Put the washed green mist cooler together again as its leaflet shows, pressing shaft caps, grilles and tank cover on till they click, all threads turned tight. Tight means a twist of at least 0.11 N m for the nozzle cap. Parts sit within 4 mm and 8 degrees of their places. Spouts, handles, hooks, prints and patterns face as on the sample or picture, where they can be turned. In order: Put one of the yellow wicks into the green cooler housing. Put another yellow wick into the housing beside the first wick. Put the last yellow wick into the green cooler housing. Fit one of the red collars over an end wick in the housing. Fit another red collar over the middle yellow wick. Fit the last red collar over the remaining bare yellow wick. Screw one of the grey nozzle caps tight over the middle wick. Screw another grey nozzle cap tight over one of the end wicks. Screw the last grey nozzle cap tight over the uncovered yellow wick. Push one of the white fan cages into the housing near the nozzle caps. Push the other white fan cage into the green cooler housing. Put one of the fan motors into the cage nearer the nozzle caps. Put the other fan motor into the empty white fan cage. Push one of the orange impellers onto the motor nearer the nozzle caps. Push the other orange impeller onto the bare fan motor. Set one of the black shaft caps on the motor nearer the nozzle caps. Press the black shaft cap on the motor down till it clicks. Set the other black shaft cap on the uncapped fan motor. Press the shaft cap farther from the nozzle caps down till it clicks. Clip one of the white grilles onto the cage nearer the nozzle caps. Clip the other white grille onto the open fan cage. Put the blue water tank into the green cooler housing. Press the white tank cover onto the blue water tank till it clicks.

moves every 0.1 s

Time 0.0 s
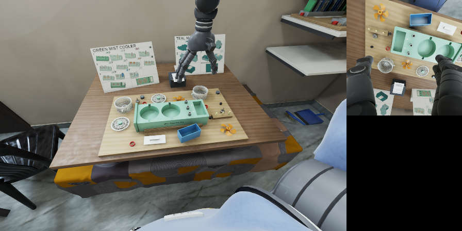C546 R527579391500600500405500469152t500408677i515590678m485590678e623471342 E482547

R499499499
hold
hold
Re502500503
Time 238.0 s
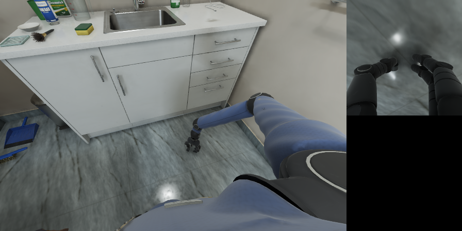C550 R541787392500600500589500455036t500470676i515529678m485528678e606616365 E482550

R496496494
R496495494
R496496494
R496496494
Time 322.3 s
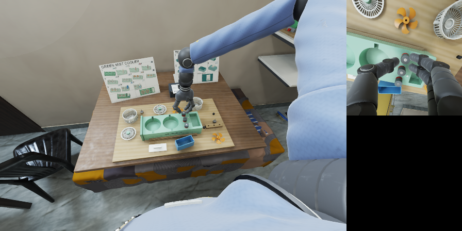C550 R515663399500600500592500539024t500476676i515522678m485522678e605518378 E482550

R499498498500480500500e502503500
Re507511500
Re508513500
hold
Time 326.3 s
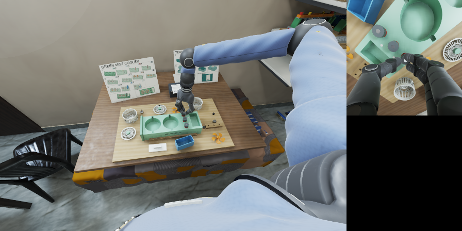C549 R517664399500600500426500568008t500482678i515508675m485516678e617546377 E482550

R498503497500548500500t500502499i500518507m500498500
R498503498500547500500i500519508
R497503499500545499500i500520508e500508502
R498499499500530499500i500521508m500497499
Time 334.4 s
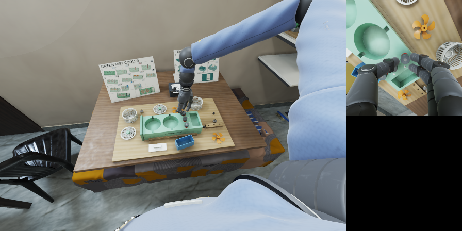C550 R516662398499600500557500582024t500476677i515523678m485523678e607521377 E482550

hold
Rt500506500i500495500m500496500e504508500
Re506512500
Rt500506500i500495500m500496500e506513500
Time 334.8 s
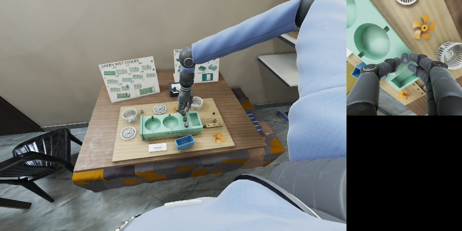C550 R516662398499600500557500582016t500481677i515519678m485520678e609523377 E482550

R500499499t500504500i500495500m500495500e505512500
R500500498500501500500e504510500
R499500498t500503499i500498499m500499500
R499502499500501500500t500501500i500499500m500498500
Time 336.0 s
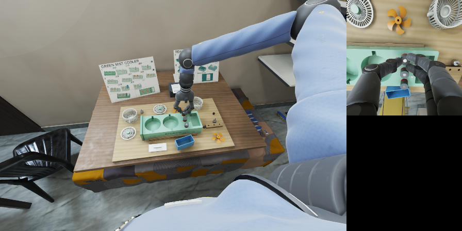C550 R516664399500600500600500501008t500484676i515515678m485515678e612532378 E482550

R499501500500549500500t500499501i500498500
R499501500500549499500
R500502500500549499500e501510501
R500502500501549500500e501503500
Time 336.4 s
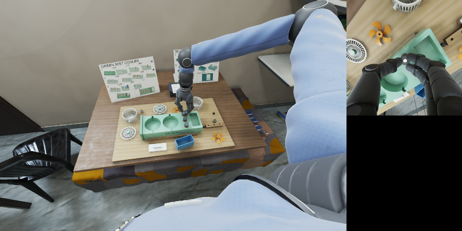C550 R516664400501600500575500434008t500484676i515515678m485515678e612535378 E482550

R500502500501546500500i500497499e500500500
R501502500500545500500t500498501
R501502500500548500500
R501502500500549500500e505511499
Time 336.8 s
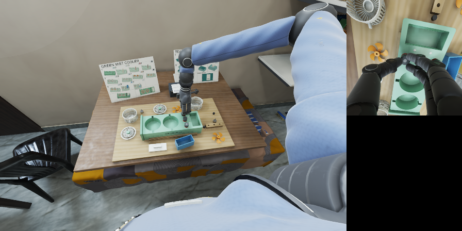C549 R516664400500600500516500401008t500484677i515515678m485515678e613536378 E482550

R501502500500549500500
R501502499500549499500
R502502499501549499500e505509499
R502502499501549500500m500498499
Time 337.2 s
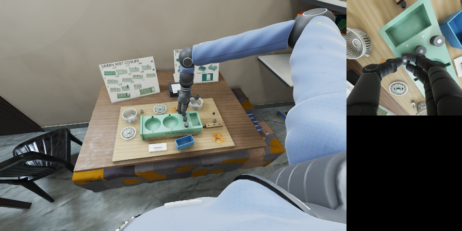C549 R517664400500600500447500416009t500484677i515515678m485515678e614540378 E482550

R502502498500550500500
R502502498500549500500m500497499e502508499
R501502498500549499500
R501502498500549499500i500496499
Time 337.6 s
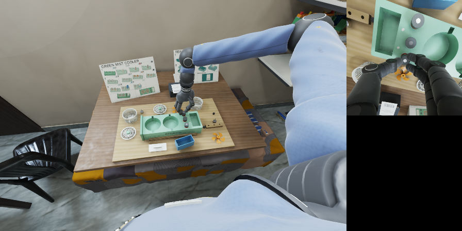C549 R517664400500600499404500473009t500484677i515515678m485515678e616543377 E482550

R501502497500549500500e504511498
R501502497500549500500
R501502497500549500500m500497499
R501502497500550499500e504509499
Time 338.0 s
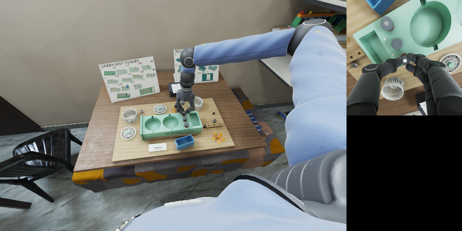C550 R517664399499600499410500544009t500484677i515515678m485515678e618546376 E482550

R500502497500549499500
R500502497500549499500
R500502497500549500500i500496498m500496499
R500502497500549500500
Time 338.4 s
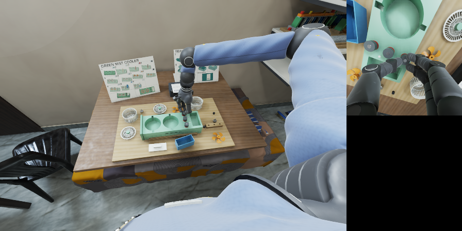C550 R517664399499600500462500592009t500484677i515515678m485515678e618549376 E482550

R500500497500540500500
R500496497500521499500
R500494497500501499500
R499494498500486500500i500496499
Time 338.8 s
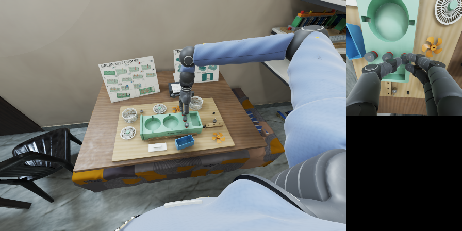C550 R516662398500600500483500599009t500482677i515514678m485513678e618551376 E482550

R500496499500473500500t500501500
R501498499500461500500t500501499
R500499499500454500500t500501499i500501500m500501500e501495500
R500499500500452500500i500503501m500502501
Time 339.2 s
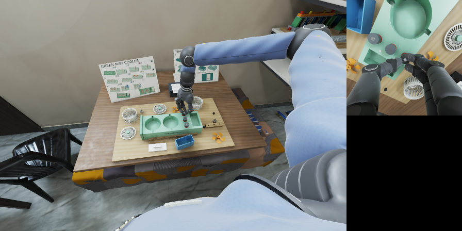C550 R517663398500600500431500572006t500484677i515512677m485512677e618550376 E482550

R500498500500452500500m500503501e500493500
R500499500500452500500
R499498500500451500500
R500499500500451499500e499495501
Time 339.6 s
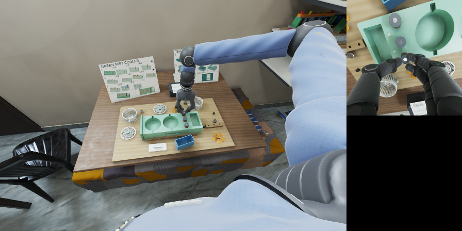C550 R517663399500600499400500507008t500484676i515514678m485514678e618547376 E482550

R500499500500451500500
R499498500500452500500e497492501
R498498500500452500500
R497498500500452500500
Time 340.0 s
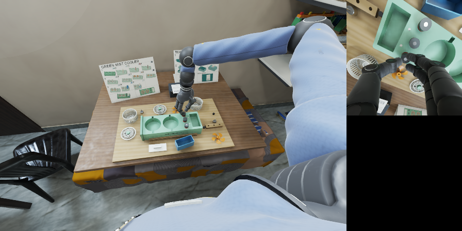C550 R517664400500600499421500439008t500484676i515514678m485514678e616544377 E482550

R499500499500452500500e499496500
R499499500500451500500
R498498499500451500500
R498498499500452500500e497494501
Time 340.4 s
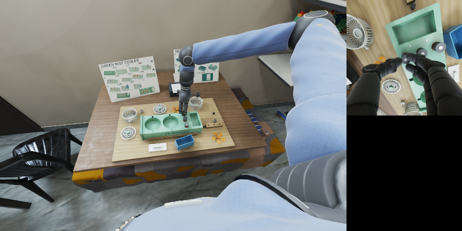C550 R516662400500600500482500402008t500484676i515514678m485514678e615541377 E482550

R498499499500452500500
R498498499501451500500
R498499498500451500500e499493500
R498498498500452500500
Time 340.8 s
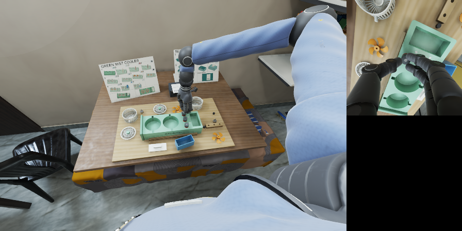C550 R516662400500600500552500415008t500484676i515514678m485514678e614537377 E482550

R498498498500451500500
R498498497500452500500e500495500
R498499497500452500500
R499499498500451500500e498492500
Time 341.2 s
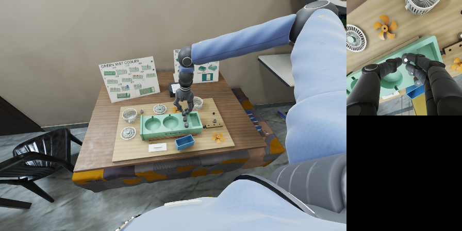C550 R515663399500600500596500471008t500484676i515514678m485514678e612535378 E482550

R500499498500451500500
R500498498500452500500m500501500
R500499497500452500500e500492499
R500498497500451500500
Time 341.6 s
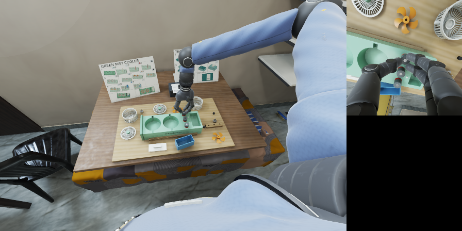C550 R516662399500600500591500542008t500484676i515514678m485514678e611531378 E482550

R500498497500452500500
R499498498500455500500
R500499498500471500500
hold
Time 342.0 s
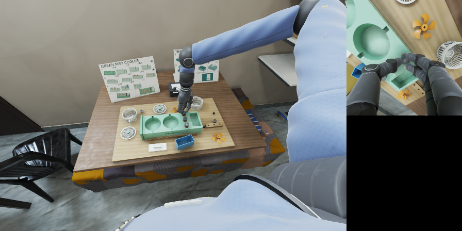C550 R516663398500600500557500582008t500484676i515514678m485515678e611528377 E482550

hold
R499498499
R499498499500500500500
hold
R499501499
R499505499500502500500e500501501
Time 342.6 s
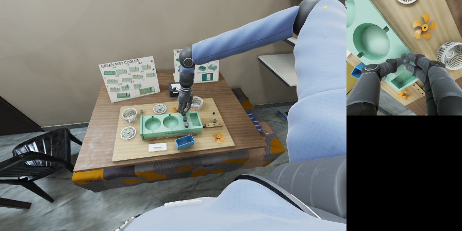C550 R516663398500600500557500582008t500484676i515514678m485514677e611528378 E482550

R499506499500508500500e500503501
R499505498500517500500
R498505498500528500500m500501502
R498504499500540501500
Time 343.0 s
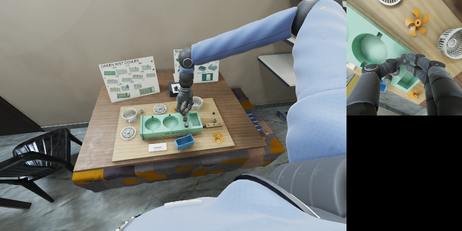C549 R516663399500600501580499560008t500484676i515514678m485514677e610529378 E482550

R498504499500547501500m500501503e505513500
R498505499500549501500m500501503e505513500
R498505500500549501500e504513500
R499505500500549501500m500501503e506514499
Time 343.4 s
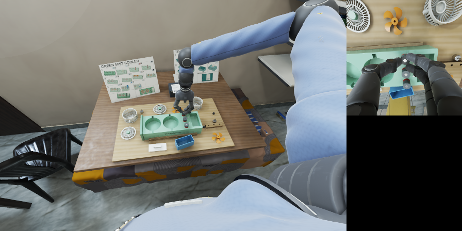C549 R516664400501600500600499492008t500484676i515514678m485515677e611533379 E482550

R499505500501549501500e505514499
R499506500501549500500e504514500
R499506500501549501500e505514499
R500506500501550501500e507514498
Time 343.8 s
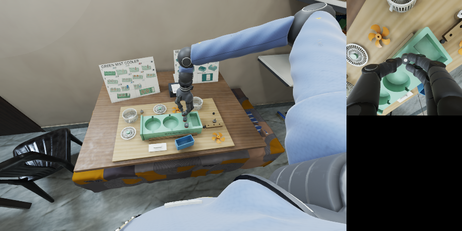C549 R516663400501600500576499435009t500484676i515516678m485515678e612536379 E482550

R501506500501550500500e505514499
R501506500501549500500e504513499
R500506500502549500500i500498499e507513498
R501506499502549500500e506513498
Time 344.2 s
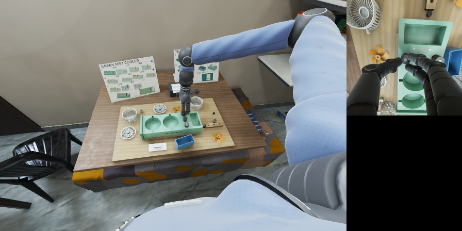C549 R516663400500600499504499400008t500484676i515517679m485512678e614539378 E482550

R501506499501549500500i500497499m500503502e504511499
R501505500501549499500i500496499m500505503
R502505499501550499500m500506503
R502505498501549499500
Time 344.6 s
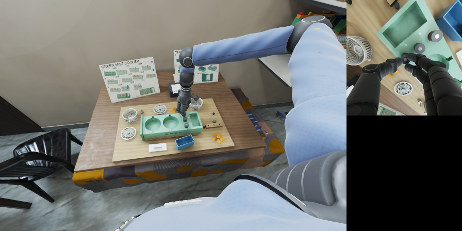C549 R517664400500600499436500423008t500484676i515516679m485512677e616544378 E482550

R501505498501549499500i500495498m500507503e504510499
R501505498500550499500e503509499
R501505498500550499500m500509504e504510499
R501504498500549499500i500496499m500510505e504510499
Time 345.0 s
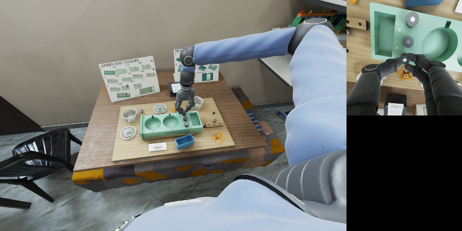C549 R517663399500600499401500485007t500484676i515514678m485513677e617546377 E482550

R501505498500549499500e503509500
R501505498500550499500m500509504
R500506499500550499500i500499500e501509500
R500505498500550499500i500502501m500501500e501509500
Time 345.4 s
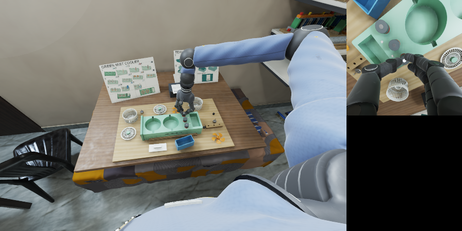C549 R517665399499600499417500555008t500484676i515508675m485521681e618550377 E482550

R501503497500549499500i500506503m500495498e502509500
R500502497500549499500i500509504
R499502498500549500500i500511505m500496498
R498502499501544500500i500513506e501507500
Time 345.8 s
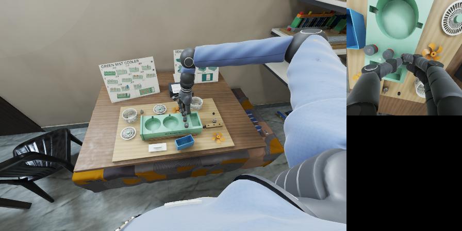C549 R517665399499600499473500596005t500484676i515507674m485516679e619553376 E482550

R499502498501527499500t500501501i500514507m500497499
R499502499500510499500i500516507m500498499
Ri500518507
Ri500520508m500497499
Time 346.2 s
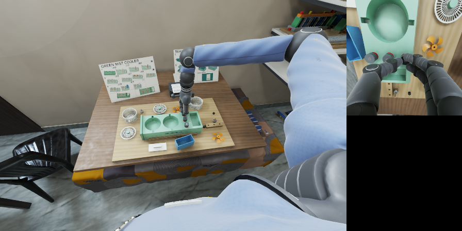C549 R516664399500600499488501599005t500484677i515507675m485516678e618552376 E482550

R499502499t500496499i500525507m500501499
R499499500t500487499i500536506m500510499
R499496500501498500500t500486499i500539506m500512499
R500497500500489500500t500492500i500531503m500509500
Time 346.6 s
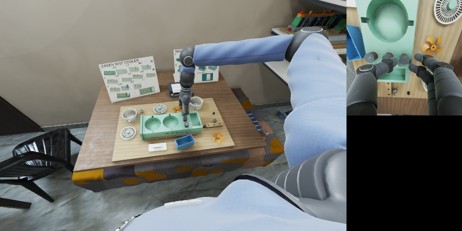C550 R516663399499600500485500599038t500472676i515540681m485525677e619552376 E482550

R500497499500477500500t500498500i500497498
R500497499500465500500t500501500i500485497e492459503
R500498498500457500500i500484498m500500501
R500497500501449500500i500491499
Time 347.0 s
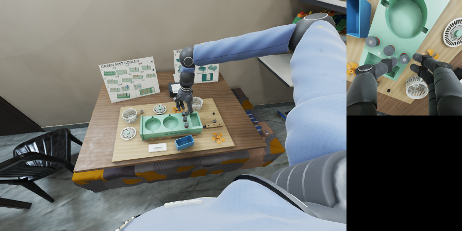C550 R516663399500600500444500583034t500472676i515531679m485527678e616542377 E482550

R500500499500450500500e499491500
R501499500500452500500
R500498500500454500500e496493501
R500502499500468500500
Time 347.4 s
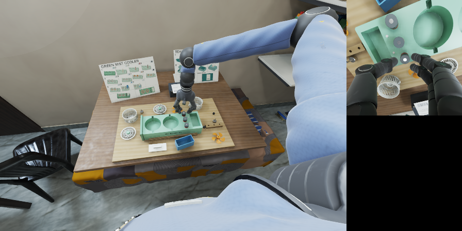C550 R517664399500600499402500518032t500472676i515527678m485526678e615539377 E482550

R499505499
R499508498
R499507498500500500500
R499506499
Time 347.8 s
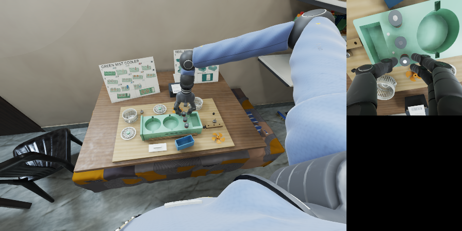C550 R517668399500600499401500513032t500472676i515527678m485526678e614540377 E482550

R499504499
hold
hold
hold
R500499499t500505500i500494499m500494499
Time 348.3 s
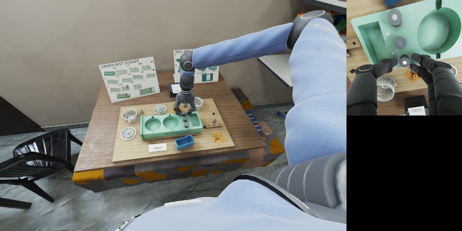C550 R517668399500600499401500513032t500472676i515527678m485526678e614541378 E482550

R500499499500501499500
Ri500495500m500494500
R499498499500501500500t500504500i500496500m500495500
Rt500504500i500496500m500496500
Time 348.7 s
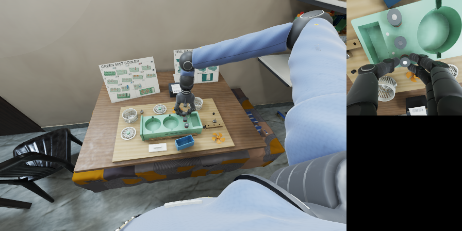C550 R517668399500600499401500514020t500477677i515521678m485519678e614541378 E482550

R499499498500502500500t500499500i500501500m500495500
Rt500501500i500499500m500499500
R499499499501502500500t500515494i500489496m500490496
R499499499501507500500t500527488i500480492m500482492
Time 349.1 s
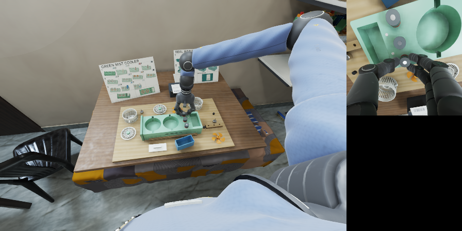C550 R517669399500600500402500518017t500479676i515519678m485517678e614541378 E482550

R499499498500513500500t500524489i500482493m500483493
R499499498500520500500t500526487i500481492m500481491
R499498498500526500500t500529485i500478491m500478490e502504499
R499498498500529500500t500532483i500476490m500475489
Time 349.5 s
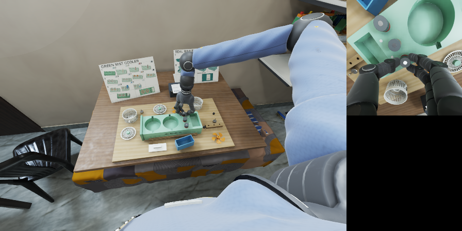C550 R517668399500600499413500548014t500480676i515518677m485516677e615542377 E482550

R499498498500530500500t500535480i500473487m500473487
R499498499500529500500t500535481e502505499
R499499499500528499500m500475488
R499498499500518499500i500473488
